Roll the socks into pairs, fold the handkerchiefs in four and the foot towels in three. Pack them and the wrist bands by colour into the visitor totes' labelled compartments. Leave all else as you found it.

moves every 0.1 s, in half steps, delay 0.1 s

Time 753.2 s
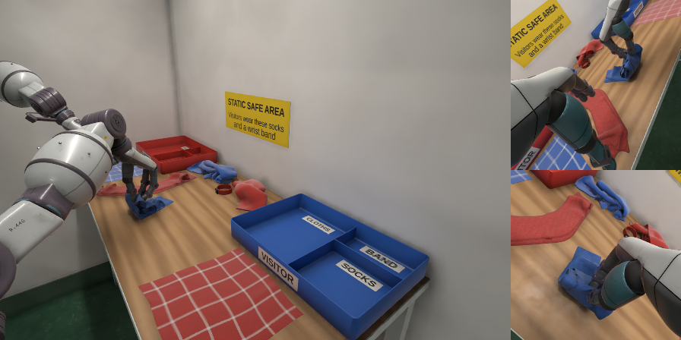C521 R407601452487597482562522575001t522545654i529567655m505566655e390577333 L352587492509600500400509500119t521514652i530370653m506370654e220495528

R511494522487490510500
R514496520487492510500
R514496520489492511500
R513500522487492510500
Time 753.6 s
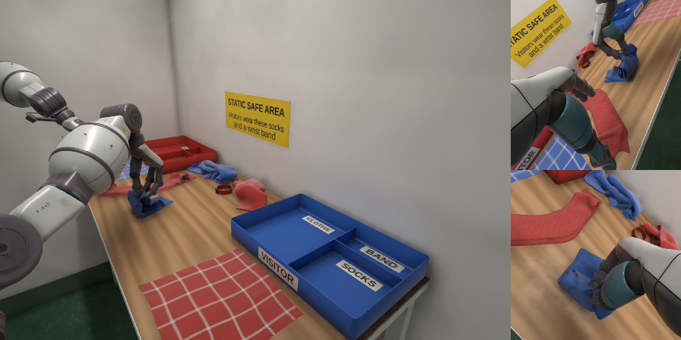C521 R410600456481594472554534577001t522545654i529567655m505565654e394574342 L352587492509600500400509500119t521514652i530370653m506370654e220495528

R513502524487494510500
R513506526485496510500
R513510526485496510500
R513512528485496510500
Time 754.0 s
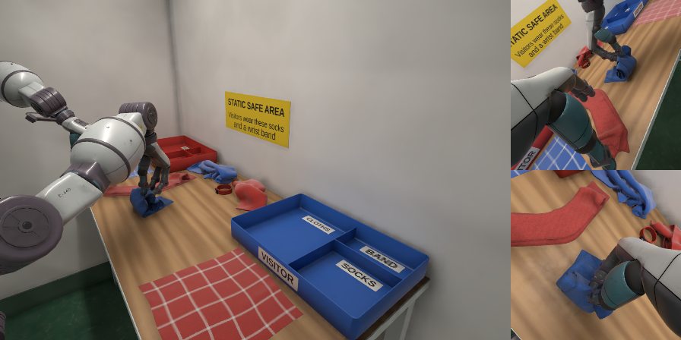C521 R412601460475589461548546574001t522545654i529567655m505565654e397570353 L352587492509600500400509500119t521514652i530370653m506370654e220495528

R515512526485496508500
R515512526485496508500e518470549
R513512526487496508500e524464547
R515512528487496508500e529458544
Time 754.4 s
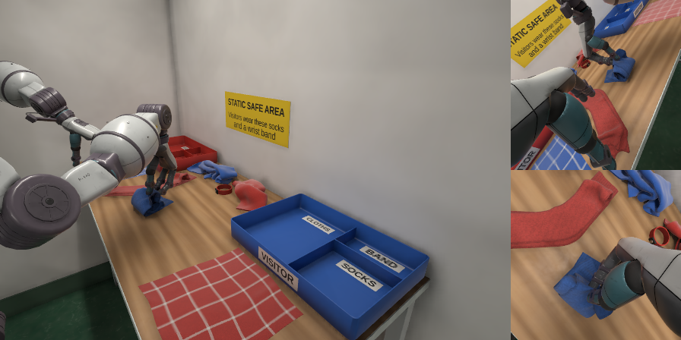C521 R415603465471582451543558570001t522545654i529567655m505565654e401564363 L352587492509600500400509500119t521514652i530370653m506370654e220495528

R513516526487496508500e531456544
R513518526489498507500e530456538
R511518524493500505500e524460531
R512516520496500503500e517470524
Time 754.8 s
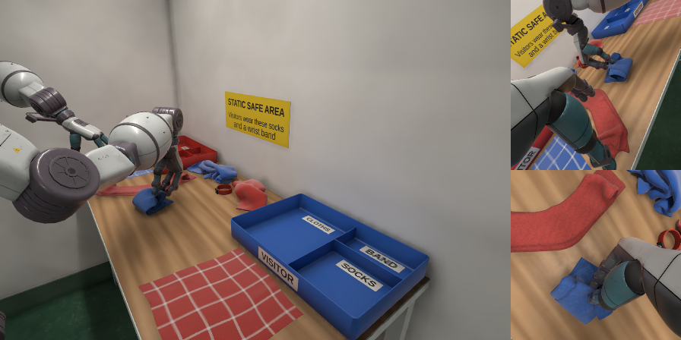C521 R417606471467575443538566565001t522545654i529567655m505565654e407555372 L352587492509600500400509500119t521514652i530370653m506370654e220495528

R508514513498500502500e512480518
R503512506e507492507
hold
hold
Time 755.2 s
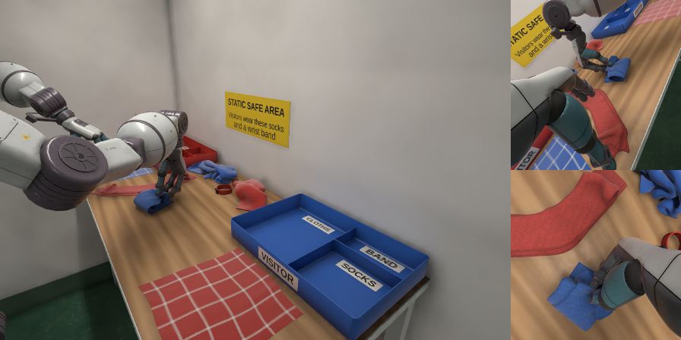C521 R419608472467574442538567564001t522545654i529567655m505565654e408552374 L352587492509600500400509500119t521514652i530370653m506370654e220495528

R498500498500500500500
R500500500
hold
hold
R502500504
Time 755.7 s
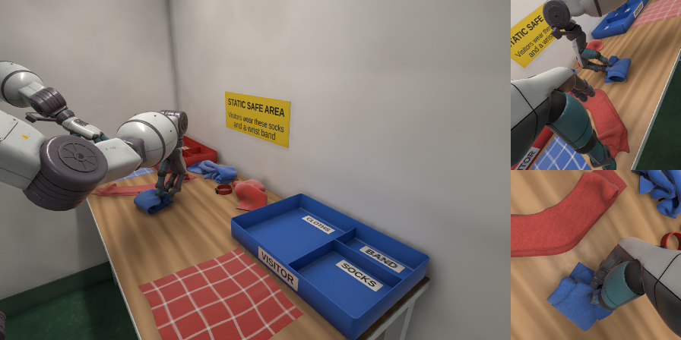C521 R418608472467574442538567564001t522545654i529567655m505565654e408553374 L352587492509600500400509500119t521514652i530370653m506370654e220495528

R505502507e509484507
R508502513e515476512
R512502516e512476516
R510504517e504486519
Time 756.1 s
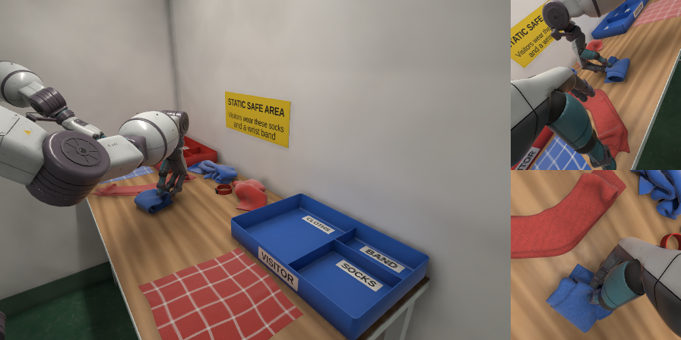C521 R420608474467574442538567564001t522545654i529567655m505565654e410549377 L352587492509600500400509500119t521514652i530370653m506370654e220495528

R510502515
R508500513
R505500509
hold
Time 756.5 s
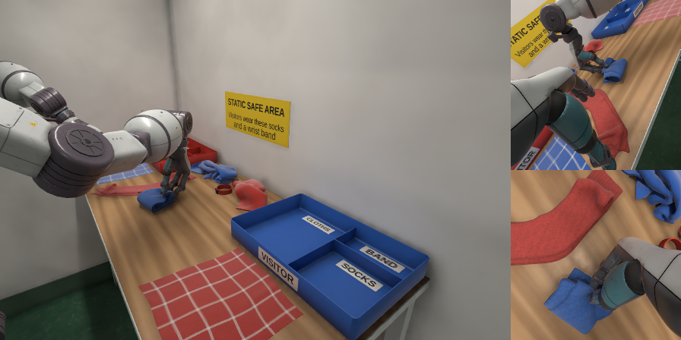C521 R422609477467574442537567564001t522545654i529567655m505565654e410547380 L352587492509600500400509500119t521514652i530370653m506370654e220495528

hold
R500500500
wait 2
R502498500502500500500t503533486i500479491m501490495
Rt502519492i500491495m501499497
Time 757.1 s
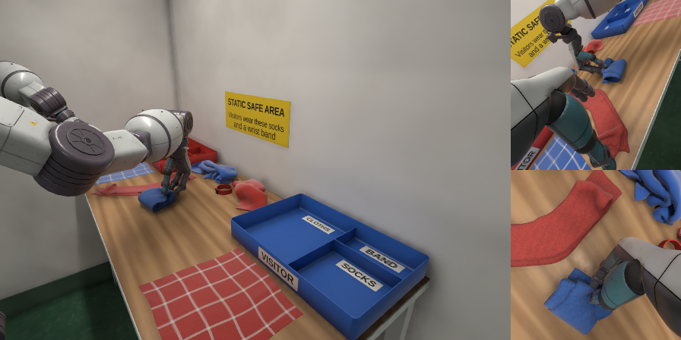C521 R422609478467575442538567565001t522545654i529567655m505565654e410547380 L352587492509600500400509500119t521514652i530370653m506370654e220495528

R502496500504500498500t500499498i500507499m501511500
R500496502504500498500t499489499i500514499m501514500
R500494502504500497500t499487500i500514500m500515501
R500494502504498497500t499489501m500509501
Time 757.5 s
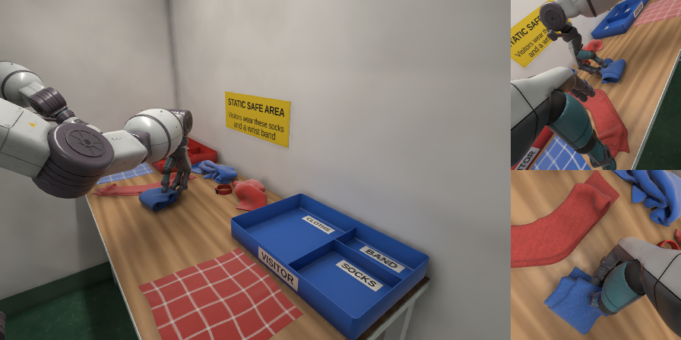C521 R422608478468577445539564566022t521537653i530579654m506579654e411548378 L352587492509600500400509500119t521514652i530370653m506370654e220495528

R500496502504498498500t500496500i500503500m500503500
R500496502504500498500t501500500
Rt500501500i500499500m500499500
hold
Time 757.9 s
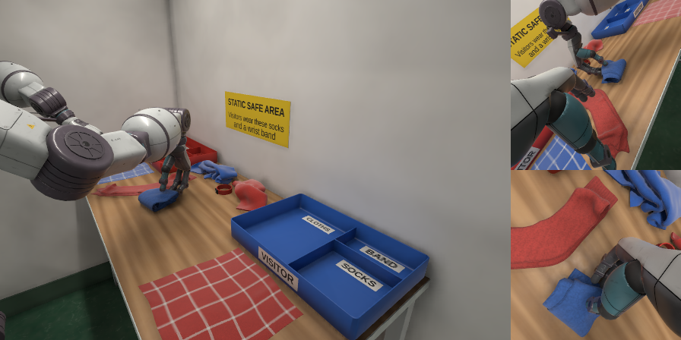C521 R422607478469579447539562568028t522534653i530582654m506583654e411548376 L352587492509600500400509500119t521514652i530370653m506370654e220495528

hold
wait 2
R504486502506502499500t500496500i500504500m500504500
R505470507511504493500t500493500i500507500m500507500
R505460507517504490500t500490500i500510500m500510500
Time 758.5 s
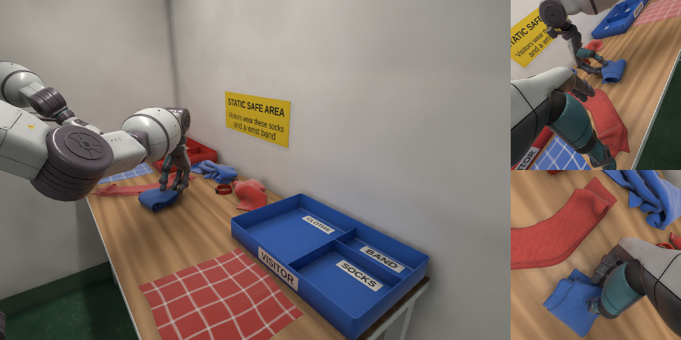C521 R423606479470580449540560569032t521532653i530584654m506584655e412548374 L352587492509600500400509500119t521514652i530370653m506370654e220495528

R502460504520504488500t500489500i500510500m500510500
R499468494522506487500
R492476485522506487500i500504500
R487486476522504487500
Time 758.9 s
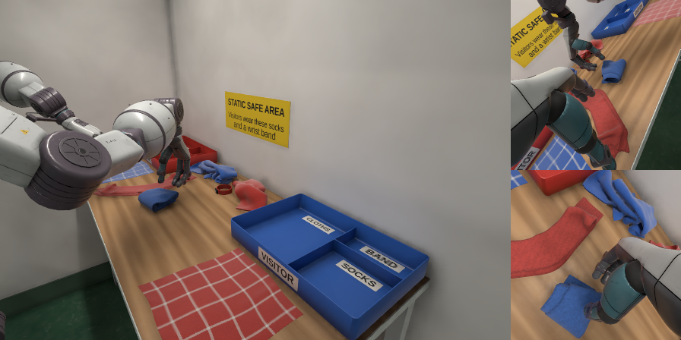C521 R423598479476590462548545575054t521520653i530595654m506595655e414551364 L352587492509600500400509500119t521514652i530370653m506370654e220495528

R483490474522504485500
R481494472522504485500
R481494472522504485500e499520427
R483494472524506485500
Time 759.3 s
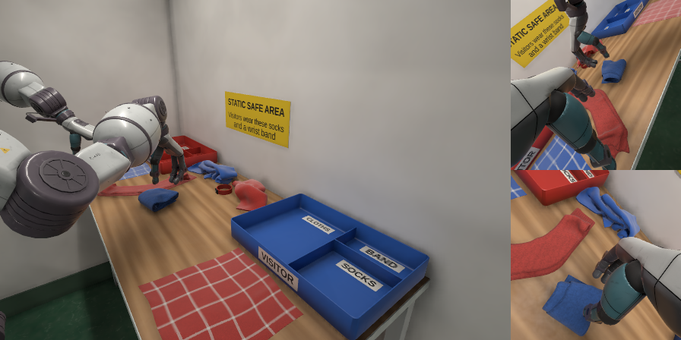C521 R420596475486597478555526580056t521520653i530596654m506596655e414556350 L352587492509600500400509500119t521514652i530370653m506370654e220495528

R483494472524506485500
R482496470522504487500
R481496472522504485500
R481496472522504485500
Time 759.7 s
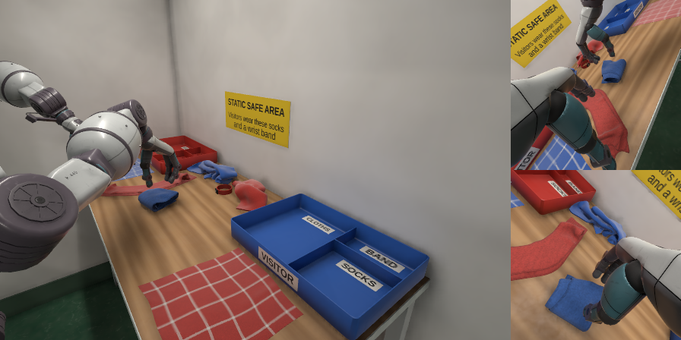C521 R417595469497600495559506580056t521520653i530596654m506596655e411561335 L352587492509600500400509500119t521514652i530370653m506370654e220495528

R481498472522504485500
R483496474520504486500
R487498478518504488500
R490498485513502490500
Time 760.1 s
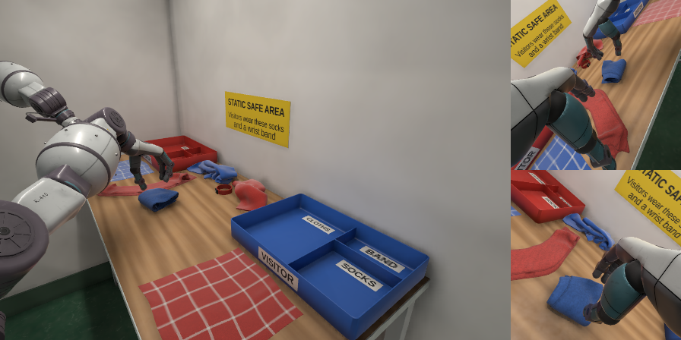C521 R414594465508599510561487578056t521520653i530596654m506596655e406565324 L352587492509600500400509500119t521514652i530370653m506370654e220495528

R494500487509502493500
R495500493
R498502498502500498500
hold
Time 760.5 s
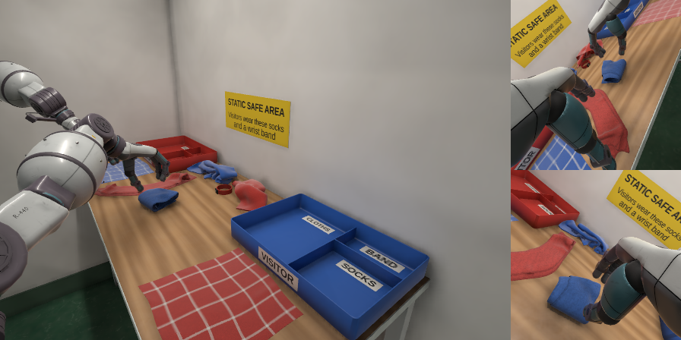C521 R413593463512598516562480576056t521520653i530596654m506596655e404566320 L352587492509600500400509500119t521514652i530370653m506370654e220495528

R500502500500500500500
R498500500t500503500i500499500m500498500
R494506501502500498500t500507500i500496500m500495500
R488512501507500495500m500495500e491508491
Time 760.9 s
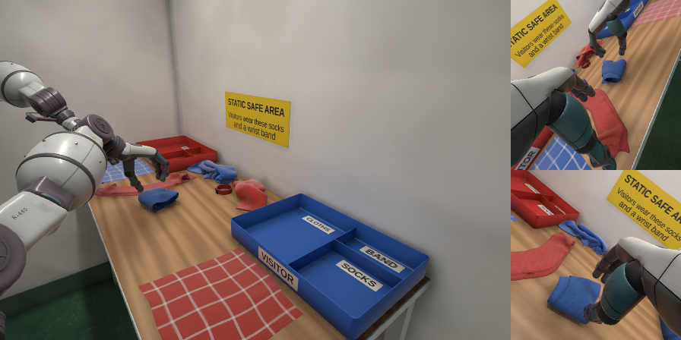C521 R413594463513598516561479576054t521521653i530596654m506595655e404567320 L352587492509600500400509500119t521514652i530370653m506370654e220495528

R482520500509502493500i500496500m500496500e481514488
R480524500509502493500t501500500i500500501m500499500
R480528502509502493500t501505499i500497500m500498499
R484534502509502493500t500501500i500499500m500499500
